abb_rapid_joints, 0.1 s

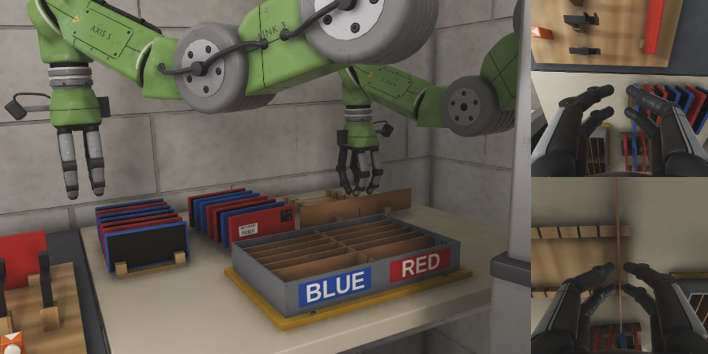R joints 8 -26 58 76 126 139 -50, 427 -246 80, 0 -1 -100, -98 20 0, 10, tips 18 -13 147, 18 13 147, -18 12 146, -18 -13 147. L joints 19 -17 79 51 63 -151 -148, 470 332 175, 0 0 -100, 98 -21 0, 16, tips 18 16 147, 18 -16 146, -18 -16 146, -18 16 146. Torso joints 806. Base. Camera -255 531 317, 78 -59 -20, -61 -79 -4
T_ROB_R: MoveAbsJ [7.8,-25.7,58.5,75.8,126.3,139.2,-49.7], vmax, fine, tool0;
T_ROB_R: g_MoveTo 10.5;
T_ROB_R: Set_thumb [18.3,-13.4,147.0];
T_ROB_R: Set_index [18.4,13.1,146.8];
T_ROB_R: Set_middle [-18.4,12.4,146.1];
T_ROB_R: Set_ring [-18.4,-13.1,146.9];
T_ROB_L: MoveAbsJ [19.1,-16.7,79.5,51.2,62.9,-151.2,-148.4], vmax, fine, tool0;
T_ROB_L: g_MoveTo 15.8;
T_ROB_L: Set_thumb [18.5,16.2,146.6];
T_ROB_L: Set_index [18.4,-15.6,146.2];
T_ROB_L: Set_middle [-18.4,-15.6,146.3];
T_ROB_L: Set_ring [-18.4,15.6,146.2];
Set_torso [806.1];
Set_base [0.0,0.0,0.0];

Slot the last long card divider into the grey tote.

T_ROB_R: MoveAbsJ [7.7,-24.7,55.5,76.2,128.4,136.3,-47.6], vmax, fine, tool0;
T_ROB_R: g_MoveTo 10.3;
T_ROB_R: Set_index [18.4,13.0,146.8];
T_ROB_R: Set_middle [-18.4,12.6,146.0];
T_ROB_R: Set_ring [-18.4,-13.0,147.0];
T_ROB_L: g_MoveTo 16.3;
T_ROB_L: Set_thumb [18.4,15.5,145.9];
T_ROB_L: Set_index [18.4,-15.4,146.6];
T_ROB_L: Set_middle [-18.4,-15.4,146.6];
T_ROB_L: Set_ring [-18.4,15.4,146.6];
Set_base [0.1,0.0,0.0];
